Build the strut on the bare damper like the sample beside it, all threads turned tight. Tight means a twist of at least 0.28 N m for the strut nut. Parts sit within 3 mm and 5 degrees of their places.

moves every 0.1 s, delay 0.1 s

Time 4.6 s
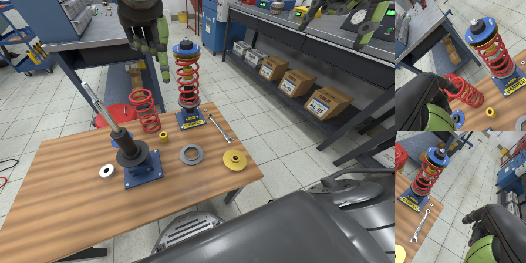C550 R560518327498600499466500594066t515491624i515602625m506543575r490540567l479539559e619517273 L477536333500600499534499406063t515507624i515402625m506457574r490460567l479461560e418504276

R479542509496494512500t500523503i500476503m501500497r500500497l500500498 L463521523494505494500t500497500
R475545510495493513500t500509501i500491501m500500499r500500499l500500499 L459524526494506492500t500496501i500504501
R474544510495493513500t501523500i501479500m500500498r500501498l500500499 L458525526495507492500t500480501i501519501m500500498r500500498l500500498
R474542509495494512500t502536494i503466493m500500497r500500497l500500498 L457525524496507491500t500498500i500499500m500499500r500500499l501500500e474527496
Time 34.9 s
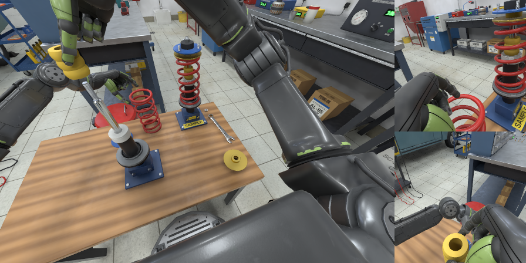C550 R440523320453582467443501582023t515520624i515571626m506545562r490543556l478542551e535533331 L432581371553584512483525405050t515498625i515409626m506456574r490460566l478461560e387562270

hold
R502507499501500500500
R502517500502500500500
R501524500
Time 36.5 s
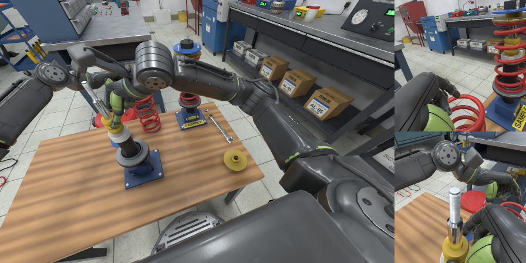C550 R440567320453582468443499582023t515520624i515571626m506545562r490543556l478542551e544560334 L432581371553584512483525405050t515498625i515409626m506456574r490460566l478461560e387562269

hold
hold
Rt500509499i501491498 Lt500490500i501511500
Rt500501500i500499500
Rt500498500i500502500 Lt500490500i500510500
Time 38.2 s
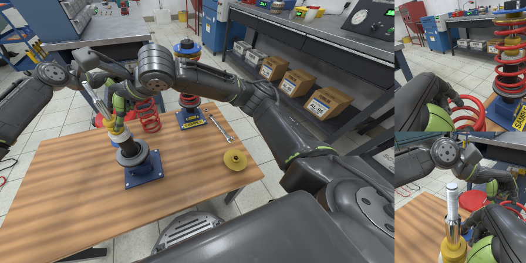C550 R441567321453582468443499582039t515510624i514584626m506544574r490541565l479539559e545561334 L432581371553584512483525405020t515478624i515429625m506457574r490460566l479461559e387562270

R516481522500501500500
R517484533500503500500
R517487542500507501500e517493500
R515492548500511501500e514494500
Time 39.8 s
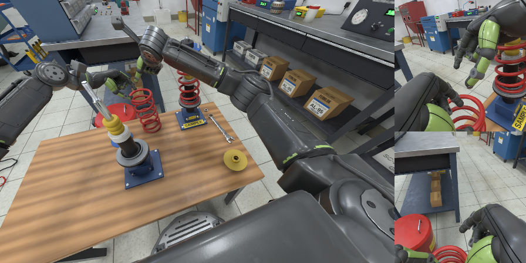C550 R441570386439579508515502599039t515510624i514584626m506544574r490540566l479539560e538556334 L432581371553584512483525405020t515478625i515429625m506457574r490460566l479461559e387562269

R494524517
R497517508
R500507502
hold
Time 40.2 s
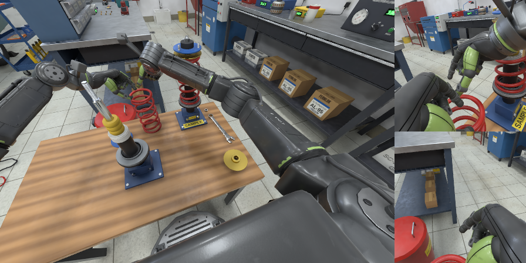C550 R439579393439579510518501598039t515510624i514584626m506544574r490540566l479539560e532560332 L432581371553584512483525405020t515478625i515429625m506457574r490460566l479461559e387562269

hold
hold
R501505499t500512500i500490499 L501505500
R501512499 L501511499
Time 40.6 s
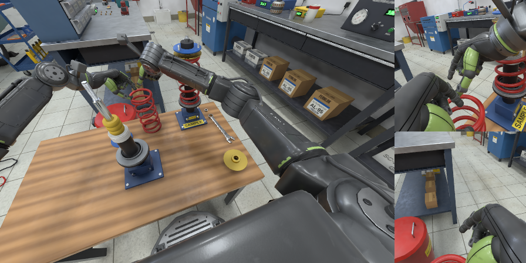C550 R439580393439579511518501598035t515512624i514581626m506544574r490540566l479539560e532561332 L432582371553584512483525405020t515478625i515429625m506457574r490460566l479461559e387562269

R501516499t500506500i500493500e502507499 L501515499
R501516499500500501500t501503500i501495500m500500499l500500499e503507499 L501516499
R501514499t500502500m500499500l501500500 L501516499
R502514499t500502500 L501514499
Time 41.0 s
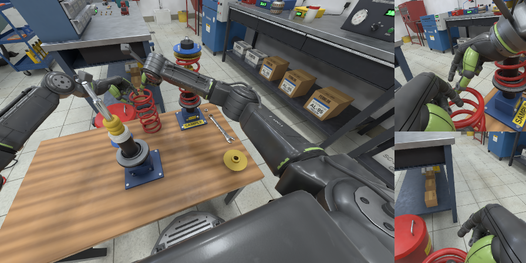C550 R439587393439578511518501598023t515520625i515573625m506544574r490540566l478539559e532564332 L432588370553584512483525405020t515478625i515429625m506457574r490460566l479461559e387565269

R501511499t501509498i501490498m500500499r500500498l500500499 L501511500
R501509499t500503499i500497499m500501500r499500500l499500500 L501507500
Rt500509498i500492498m500501498r500500498l500500498 L501504499
Rt499496501i499505501m500500501r500500501l500500501
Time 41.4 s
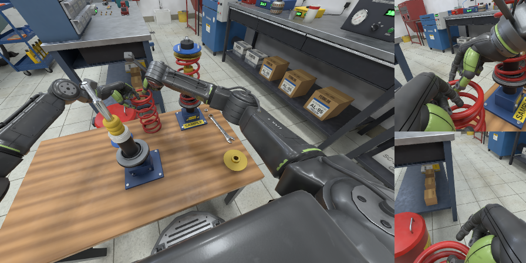C550 R439592393439578511518501598014t516526623i516567624m506544573r490540565l478539559e533567331 L432593371553584512483525405020t515478625i515429625m506457574r490460566l479461559e388568268

hold
hold
Rt500504501i500497501 Lt500493500i500505500
Ri500497500
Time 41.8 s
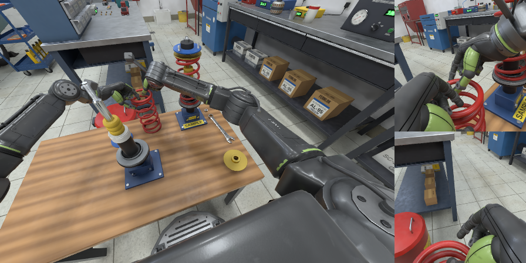C550 R439592393439578511518501598019t515523624i515571625m506543574r490540566l478539560e533567331 L432594370553584512483525405020t515478625i515429625m506457574r490460566l479461559e388569268

Rt500506500i500495500 Lt500494500i500505500
Rt500506500i500495500 Lt500495500i500505500
Rt500506499 Lt500496500i500505500
Rt500505500i500495500 Lt500496500i500506500
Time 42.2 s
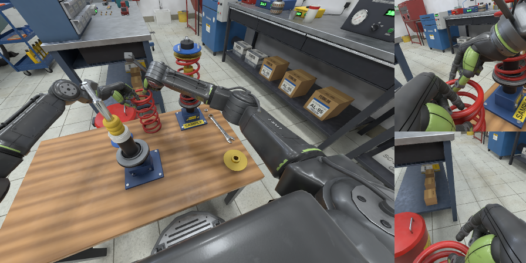C550 R439592393439578511518501598009t515531625i515565626m506543574r490540566l478539560e533567331 L432594370553584512483525405009t515470625i515435626m506457574r490460566l479461559e388569268

Rt500505500i500494500 Lt500495500i501506500
Rt500504500i500494500 Lt500495500i501506500
Rt500505500i501494500 Lt500495500i501506500
Rt500503500i501494500 Li501506500
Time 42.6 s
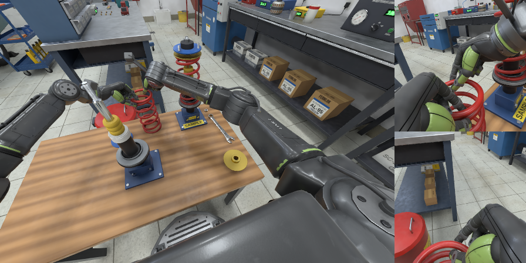C550 R439592393439578511518501598000t515536625i516558626m506543574r490540566l478539560e533567331 L432594370553584512483525405000t515465625i516442626m506457574r490460566l479461559e388569268

Rt500501499i500497499 Lt500498499i500503499
Rt501512495i502488495m500500499r500500499l501500499 Lt501485495i502514494m500500498r500500499l500500499
Rt502523490i504478489m500500497r500500497l501500497 Lt503473488i505526487m500500497r500500497l500500497
Rt504531485i506471484 Lt504465482i507533481m500500497l501500497
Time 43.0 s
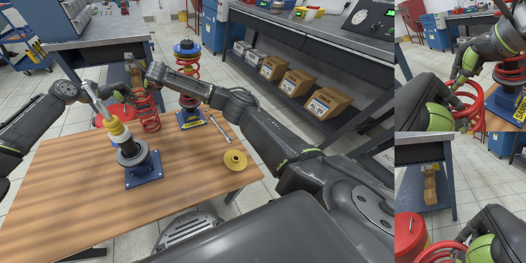C550 R439592393439578510518501598000t515538624i516555625m506543573r490540565l479539559e533567331 L432594370553584512483525405000t515463624i516445625m506457573r490460565l479461559e388569268

R501495499m500500497r500500497l501500497 L501496499t504467483m500500497r500500497
R502486499t504530484i505471483m500500497r500500497l501501497 L501488499m500500497r500500497l501499498
R502477498i506473484m500500497 L501479498m500500497l501500498
R502469497i506474485m500500497r500500497l500500498 L501468497m500500497r500500497l500500498
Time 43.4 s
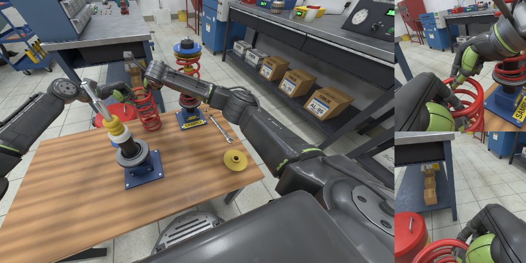C550 R439590393439579510518501598000t515541623i517551623m506544569r490540561l479540555e533567331 L432592370553584512483524405000t515461624i516445625m506456569r490460561l479460556e388568268

R503463495i505475486m500500497l500500498 L502463494m500500497l500500498e496480501
R503455493m500500497r500501497l500500498e498477503 L501455492i507533481m500500497r500499497l500500498
R503451491e498475502 L501451490
R503449489m500500497l500501498e496475501 L501448488m500500497l500499498
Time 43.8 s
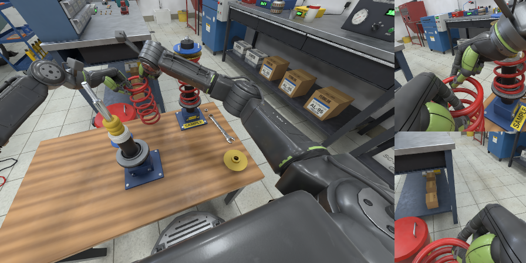C550 R439572390439578511518501598000t515542622i517551623m506544565r490541558l479540553e533557332 L432574368553584512483525405000t515460623i516445625m506456566r490459558l479460553e385558267

R503448487m500501498r499501499 L501448486500500501500r499499498
R503446486 L501446484
R503447486e495470497 L502446483m500499499r500499499l500499499
R504447485t505528485r500501499l500501500e495469496 L502447483
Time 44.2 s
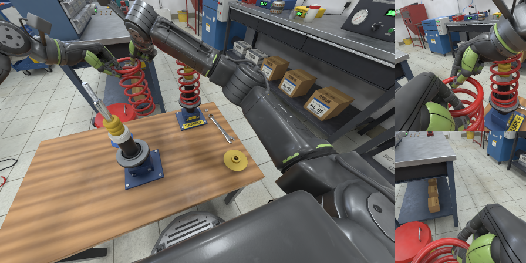C550 R439554385439578510518501598000t515542622i517551623m506545563r490541557l478541551e531549332 L432555363552584512483525405000t515460623i516445625m506456563r490459556l478459551e384550266

R504447485e494469494 L502448483r500498499
R504446485 L502447483
R504448485 L502449482
R504448484 L503448482
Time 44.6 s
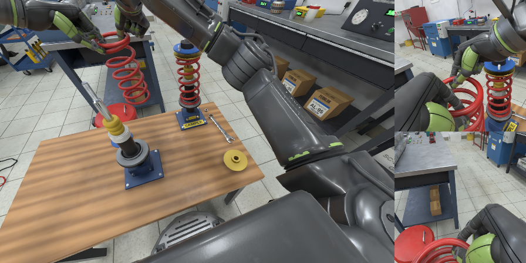C550 R440532378439578510518501598000t515542622i517551623m506545563r490542556l478542551e529536330 L433533356552584513483525405000t515460623i516445625m506455563r490457556l478458551e384539265

R505448484 L503448481
R505448482 L502448480e508472498
R505449481 L502449479e508471495
R505449479 L503450477
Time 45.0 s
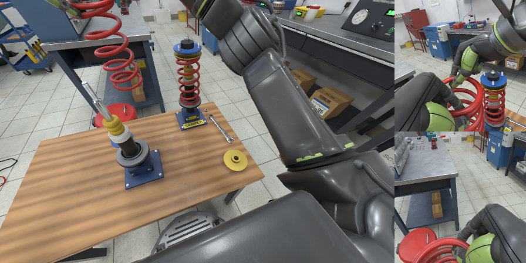C550 R440511371439578510518501598000t515542622i517551623m506545563r490542556l478542551e524522324 L433512349552584513483525405000t515460623i516445625m506455563r490457556l478458551e387528264

R505451477e491463475 L503451475
R505453474e496461472 L503453472
R506455471e498461469 L504455468
R506459467t506529485r500501499e500464469 L504459464
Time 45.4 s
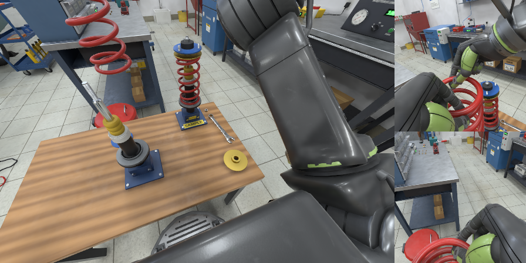C550 R441489358439578510517501598000t515542622i517551623m506545563r490542556l478542551e521503311 L434490336552584513483525405000t515460623i516445625m506455563r490457556l478458551e392514261

R507465463t506528485i505473484e503470471 L503466460
R507475461e508476478 L503476458
R507485462e513482485 L503486458t505470485
R506495467i505474484e514489494 L503496464
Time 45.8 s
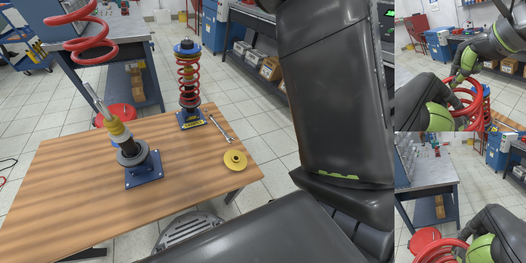C550 R442479343439578510517500599000t515542622i517550623m506545563r490543556l478542551e523494303 L435480322552584513484525405000t515460623i516445625m506455563r490457556l478458551e391509256

R506502473e512494500 L503502470
R506505481e510498502 L502505477
R505504487 L502505483
R505501494 L502503490500500501500
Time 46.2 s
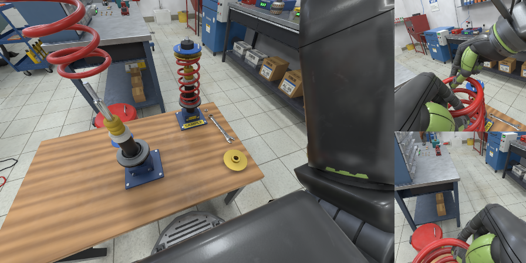C550 R443481332439578510517500599000t515542622i517550623m506545563r490543556l478542551e529490302 L436482310553584513484525405000t515460623i516445625m506455563r490457556l478458551e385512249

R504498499 L501499496
R504497502t506528486
hold
R504499502 L501500499
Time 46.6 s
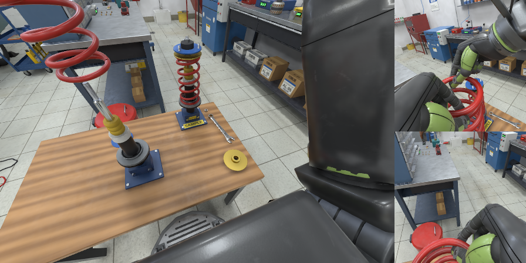C550 R443482330439579510517501599000t516541623i517550623m506545563r490543556l478542551e529490302 L436483309552584513484525405000t515460623i516445625m506455563r490457556l478458551e384512247

R503507501499501501500 L500507498499500500500
R502516500497501501500 L499515497498500500500
R501525499496500501500 L498522496497500501500
R500531499497500501500 L498529496497500501500
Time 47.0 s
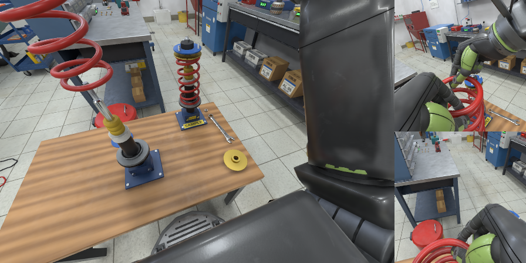C550 R442487329439578508518503598000t516541623i517550623m506545563r490543556l478542551e530492305 L436488308552585512484523404000t515460623i516445625m506455563r490457556l478458551e382515246

R501538500e511514519 L498536496e484524486
R502542500e512515519 L499542497499501500500e483528483
R503545500e511518519 L500545497e484530482
R503546501e509519518 L501546497500500500500e485530480
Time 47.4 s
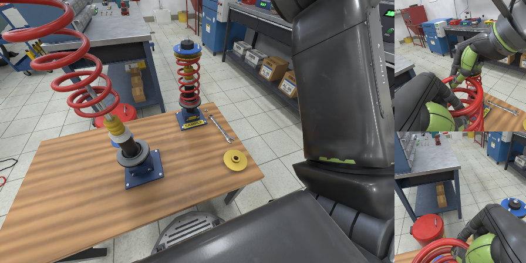C550 R442507328438578507517505598000t516541623i517550623m506545563r490543556l478542551e536499314 L435507306551585509483521404000t515460623i516445625m506455563r490457556l478458551e374528239

R503546501e507519517 L501547498e487529478
R503546501e506519516 L500547498e489527477
R503547501e504520515 L500547497
R502547501500500500500e503519513 L500547497
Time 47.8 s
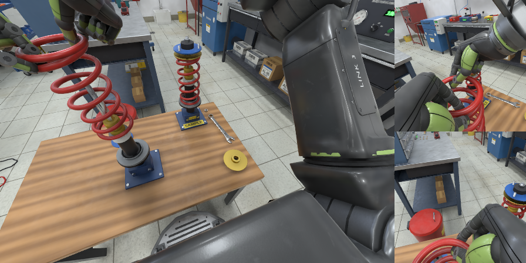C550 R442528328438578507517505598000t516541623i517550623m506545563r490543556l478542551e538507321 L435528306551585510483521404000t515460623i516445625m506455563r490457556l478458551e370539230

R502544501t505529485e501519512 L500544497
R503540501e500519511 L500541498501500500500
R503533501e499515508 L501534498
R503525501e499512506 L501526497
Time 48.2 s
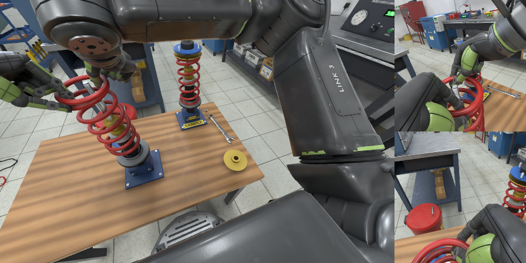C550 R441546327438578507517505598000t515541623i517550623m506545563r490543556l478542551e538514325 L435546305551585510483521404000t515460623i516445625m506455563r490457556l478458551e368546221

R503518501e499509504 L500519497
R503514501e499507503 L500515498
R502507502e499504502 L501508498
hold
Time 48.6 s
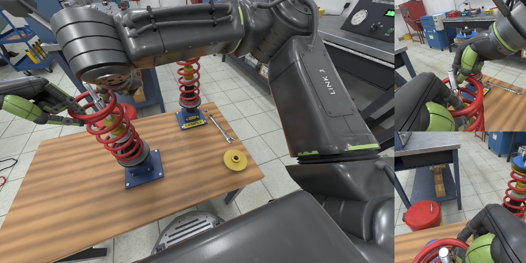C550 R441553327438578507517505598000t515541623i517550623m506545563r490543556l478542551e537517326 L435553305551585510483521404000t515460623i516445625m506455563r490457556l478458551e368548218

hold
hold
R504498502501501500500 L501499499501500499500t505471486i507534480
R504500503 L502501499
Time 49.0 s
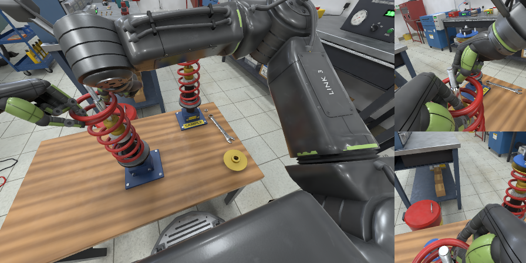C550 R441553327438578508517504598000t515541623i517550623m506545563r490543556l478542551e537517326 L435554305551585511484522404000t515460623i516445625m506455563r490457556l478458551e368548217

R504501504 L502503500
R505501505 L502502501
R505500506 L503501503
R504499507 L503500504
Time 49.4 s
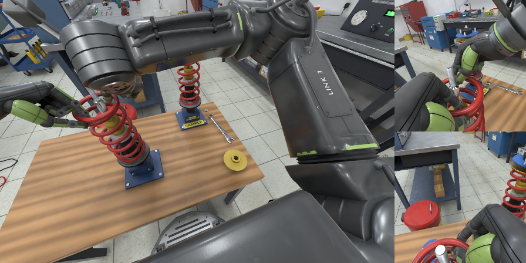C550 R442554327438578508517504598000t515541623i517550623m506545563r490543556l478542551e538518327 L435555305552585511484522404000t515460623i516445625m506455563r490457556l478458551e368548218

R504499507 L502500503
R504500506 L501501502
R503501505 L501502502
R503500505499500500500 L501502501499500500500
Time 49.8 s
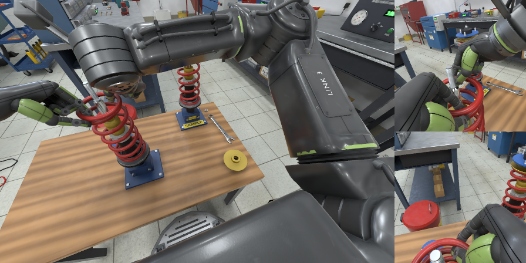C550 R442556329438578508517504598000t515541623i517550623m506545563r490543556l478542551e539519328 L436556307552585511484522404000t515460623i516445625m506455563r490457556l478458551e368549220

R502500505498500500500 L500501501498500500500
L500500501
R502499504498501500500 L500499501498501500500
R502499504 L500499501
